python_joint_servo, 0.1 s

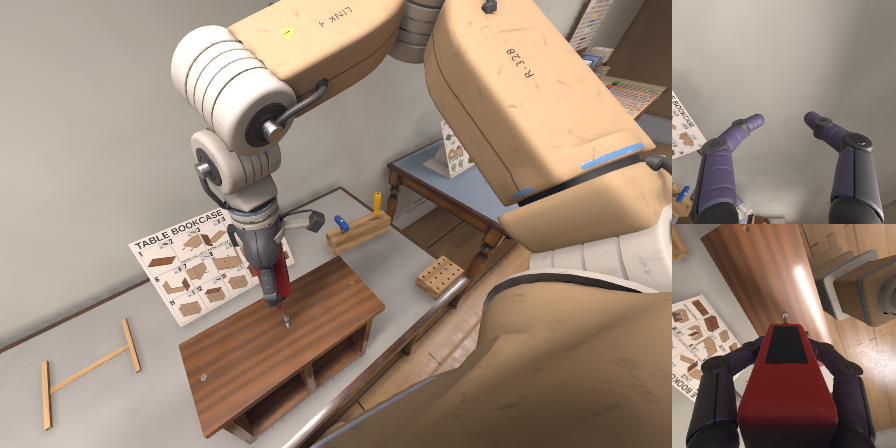R joints 123 14 -111 113 -67 24 39, 333 -136 447, 0 -1 -100, -86 52 -1, 34, tips 0 -24 145, 0 27 146. L joints 115 30 -85 130 -85 -61 -3, 510 133 723, 97 -24 -1, 1 2 100, 47, tips 0 32 146, 0 -31 146. Torso joints 728. Base. Head -40 44. Camera 77 -52 822, 55 -46 -70, -64 -77 0
right.servo_j([2.140, 0.248, -1.933, 1.979, -1.167, 0.420, 0.686])
right.gripper.move(0.034)
right.move_thumb(0.000, -0.024, 0.145)
right.move_index(0.000, 0.027, 0.146)
left.servo_j([2.012, 0.515, -1.482, 2.269, -1.478, -1.072, -0.048])
left.gripper.move(0.047)
left.move_thumb(0.000, 0.032, 0.146)
left.move_index(0.000, -0.031, 0.146)
torso.move(0.728)
base.move(0.000, 0.000, 0.000)
head.move(-0.699, 0.768)

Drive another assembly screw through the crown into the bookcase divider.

right.servo_j([2.127, 0.246, -1.940, 1.979, -1.163, 0.407, 0.690])
right.gripper.move(0.020)
right.move_thumb(0.000, 0.015, 0.123)
right.move_index(0.000, -0.029, 0.109)
left.servo_j([2.011, 0.516, -1.480, 2.267, -1.473, -1.071, -0.056])
left.gripper.move(0.046)
head.move(-0.697, 0.768)
